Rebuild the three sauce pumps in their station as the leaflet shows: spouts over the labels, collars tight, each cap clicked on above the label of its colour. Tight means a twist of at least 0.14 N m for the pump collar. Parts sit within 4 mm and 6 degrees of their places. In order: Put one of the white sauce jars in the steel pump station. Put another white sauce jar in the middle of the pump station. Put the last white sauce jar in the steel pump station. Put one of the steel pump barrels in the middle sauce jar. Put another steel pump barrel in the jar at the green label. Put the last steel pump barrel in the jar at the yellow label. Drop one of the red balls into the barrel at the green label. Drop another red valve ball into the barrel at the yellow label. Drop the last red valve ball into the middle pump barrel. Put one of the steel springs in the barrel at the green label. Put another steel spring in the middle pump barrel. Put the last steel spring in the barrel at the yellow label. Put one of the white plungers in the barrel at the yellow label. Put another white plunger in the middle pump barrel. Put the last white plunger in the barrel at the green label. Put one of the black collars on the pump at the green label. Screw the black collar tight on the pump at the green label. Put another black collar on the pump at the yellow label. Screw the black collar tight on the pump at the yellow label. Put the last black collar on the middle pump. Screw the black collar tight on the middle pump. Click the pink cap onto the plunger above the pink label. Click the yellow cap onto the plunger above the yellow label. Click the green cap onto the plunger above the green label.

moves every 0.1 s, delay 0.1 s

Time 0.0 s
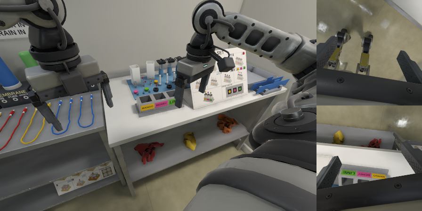C539 R526563334500600500425500434110e592530318 L455556307500600500575500566110e416499246 E459540

hold
R500497500e500497500 L500497500
R500490500e500490500 L500490500e500490500
R500482500e500483500 L500482500e500482500
R500477500e499480501 L500476500e500478500
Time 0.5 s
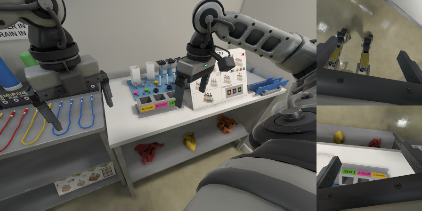C539 R526562334500600500425500434110e592531318 L455555307500600500575500566110e416500246 E459540

R500476500e499480501 L500476500e500477500
R500479500e500478500 L500479500e500478500
R500486500e502479498 L500486500e499483500
R500494500
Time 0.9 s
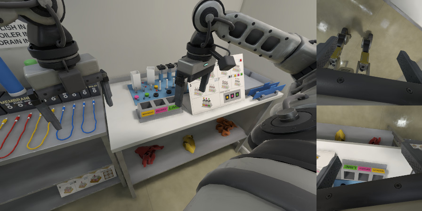C539 R526562334500600500425500434110e592532318 L455555307500600500575500566110e416500246 E459540

hold
hold
hold
hold
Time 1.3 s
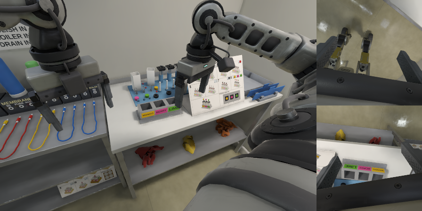C539 R526563334500600500425500434110e592530318 L455556307500600500575500566110e416499246 E459540

B500500499
B500500494
B500500487
B500500478
R501500500 B500500469
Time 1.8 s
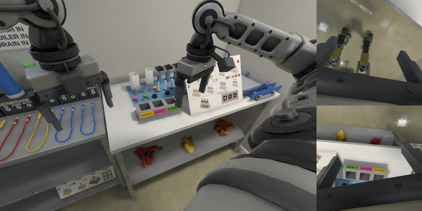C539 R526562334500600500425500434110e592530318 L455556307500600500575500566110e416499246 E459540

L501500500 B500500460
B500500452
B500500446
R501500500 B500500440
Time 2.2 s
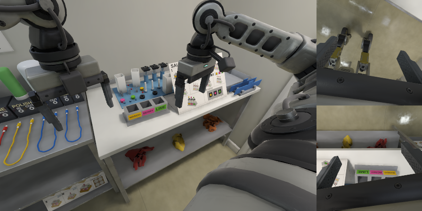C539 R526562334500600500425500434110e593530318 L456556307500600500575500566110e416499246 E459540

B500500434
L501499501 B500500428
B500500424
B500500421
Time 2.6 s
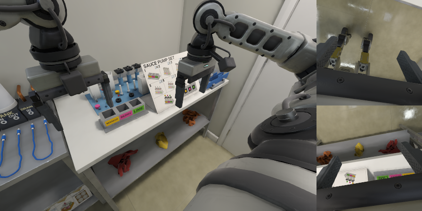C539 R526563334500600500425500434110e593529318 L456556307500600500575500566110e417499246 E459540

B500500418
B500500417
B500500416
B500500417
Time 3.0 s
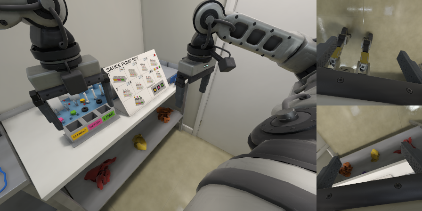C539 R526563334500600500425500434110e596529315 L456555307500600500575500566110e418499249 E459540

B500500418
B500500420
B500500423
B500500428
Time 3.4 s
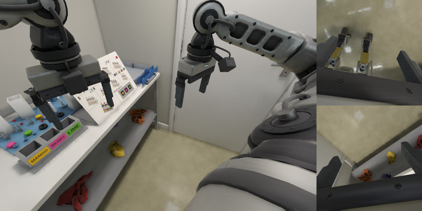C539 R526563334500600500425500434110e593529317 L456555307500600500575500566110e417499246 E459540

B500500433
B500500438
B500500444
B500500451
